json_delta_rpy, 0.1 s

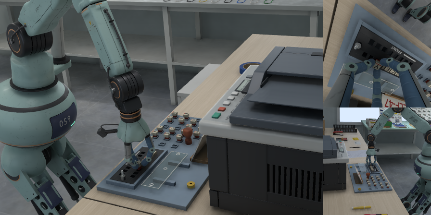R 443 -164 55, -1 3 -100, 0 100 3, 16, tips 0 -14 147, 14 9 147, -15 8 147. Base. Camera 1126 -1231 811, -44 80 -42, 89 44 -9

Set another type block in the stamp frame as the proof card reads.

{"arm": {"rotation": {"roll": 0.0, "pitch": 0.0, "yaw": 0.5}, "grip": 0.01}}
